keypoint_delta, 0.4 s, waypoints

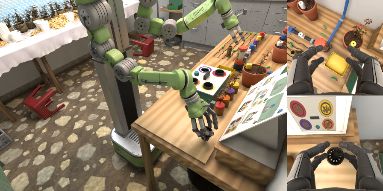R 214 609 480, 44 82 -37, -64 0 -76, 22, tips 19 -20 144, 18 18 144, -18 30 146, -18 -30 146. L 517 455 1022, 53 84 -13, -23 0 -97, 61, tips 19 39 147, 18 -39 147, -18 -39 147, -18 39 147. Base. Camera 707, -7 63 77, 99 11 0

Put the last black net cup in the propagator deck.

R520430580497500497503500503t500500500i500499500m500487497r500513497 L500500501501499505499499496t500499500i500500500m500500500r500501500 B500500500
